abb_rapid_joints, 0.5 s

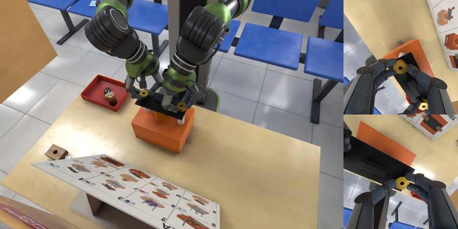R joints -18 13 85 36 -101 88, 500 -28 192, 3 -7 -100, 45 -89 7, 17, tips 0 -17 143, 12 17 144, -12 18 145. L joints -13 3 97 17 -68 149, 518 95 192, -4 6 -100, 74 -66 -7, 19, tips 0 19 144, 12 -18 146, -12 -15 145. Torso joints 806. Base. Camera 888 181 693, -54 -17 -82, -28 96 -2
T_ROB_R: MoveAbsJ [-18.2,13.1,84.8,36.1,-101.4,87.8], vmax, fine, tool0;
T_ROB_R: g_MoveTo 17.1;
T_ROB_R: Set_thumb [0.0,-16.7,142.7];
T_ROB_R: Set_index [11.5,17.2,144.4];
T_ROB_R: Set_middle [-11.5,17.8,144.6];
T_ROB_L: MoveAbsJ [-13.2,3.3,97.2,17.0,-68.3,149.3], vmax, fine, tool0;
T_ROB_L: g_MoveTo 18.9;
T_ROB_L: Set_thumb [0.0,19.4,144.5];
T_ROB_L: Set_index [11.5,-17.8,146.1];
T_ROB_L: Set_middle [-11.5,-15.3,145.2];
Set_torso [805.6];
Set_base [0.0,0.0,0.0];

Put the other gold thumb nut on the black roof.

T_ROB_R: MoveAbsJ [-22.5,4.6,95.9,11.7,-66.4,160.0], vmax, fine, tool0;
T_ROB_R: g_MoveTo 2.1;
T_ROB_R: Set_thumb [0.0,12.4,127.7];
T_ROB_R: Set_index [11.5,-8.3,131.9];
T_ROB_R: Set_middle [-11.5,-9.8,131.0];
T_ROB_L: MoveAbsJ [-9.1,12.6,85.6,36.4,-106.5,79.8], vmax, fine, tool0;
T_ROB_L: g_MoveTo 4.0;
T_ROB_L: Set_thumb [0.0,-1.6,136.4];
T_ROB_L: Set_index [11.5,1.4,137.9];
T_ROB_L: Set_middle [-11.5,-2.2,140.1];
